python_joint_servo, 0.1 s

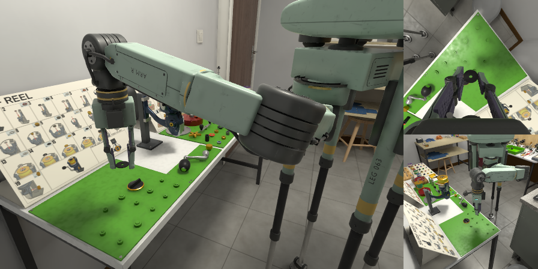R joints -32 104 77 96 74 101 34, 708 -157 144, 1 0 -100, 98 -20 1, 30. Torso joints 599. Base. Camera 791 367 431, -46 -79 -41, -87 50 1
arm.servo_j([-0.555, 1.823, 1.342, 1.671, 1.300, 1.762, 0.597])
arm.gripper.move(0.030)
torso.move(0.599)
base.move(0.000, 0.000, 0.000)

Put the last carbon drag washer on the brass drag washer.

arm.servo_j([-0.506, 1.880, 1.289, 1.704, 1.219, 1.793, 0.486])
arm.gripper.move(0.024)
